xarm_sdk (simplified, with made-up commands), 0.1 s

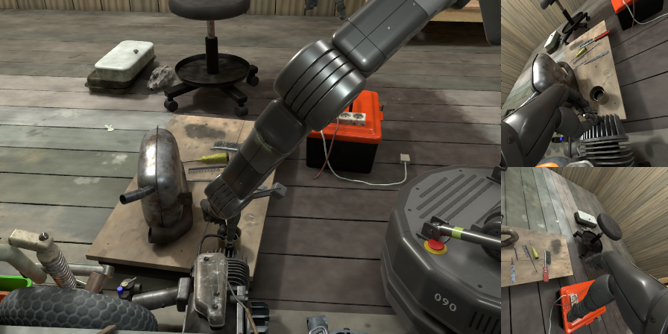R 604 6 603, 0 0 -100, 100 0 0, 96, tips 15 -12 123, 21 106 124, 4 106 125, -13 107 122, -28 104 102. L 411 497 245, 0 0 -100, -89 45 0, 11, tips 16 -33 124, 24 -58 125, 6 -60 125, -10 -43 55, -22 -41 51. Camera -199 960 965, 62 -53 -58, -65 -76 0
right.set_servo_cartesian([603.7, 5.7, 602.7, -179.9, 0.1, 90.0])
right.set_gripper_position(850)
right.move_thumb(14.9, -12.0, 123.1)
right.move_index(21.1, 105.6, 124.2)
right.move_middle(3.9, 106.3, 125.3)
right.move_ring(-12.6, 106.7, 121.6)
right.move_little(-28.2, 104.4, 102.2)
left.set_servo_cartesian([410.9, 497.1, 245.4, -179.7, 0.0, -116.9])
left.set_gripper_position(101)
left.move_thumb(15.7, -32.7, 124.2)
left.move_index(24.4, -57.9, 125.0)
left.move_middle(6.3, -60.3, 125.3)
left.move_ring(-10.2, -42.7, 55.4)
left.move_little(-22.1, -41.5, 50.6)

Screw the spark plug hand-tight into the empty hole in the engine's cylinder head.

right.set_servo_cartesian([603.8, 5.8, 602.4, -179.9, 0.1, 90.0])
left.set_servo_cartesian([410.3, 496.0, 244.8, -179.8, 0.0, -95.0])
left.set_gripper_position(102)
left.move_thumb(16.0, -33.3, 123.8)
left.move_index(24.5, -58.0, 125.0)
left.move_middle(6.3, -59.7, 125.5)
left.move_ring(-10.4, -42.5, 55.5)
left.move_little(-21.7, -41.4, 50.5)
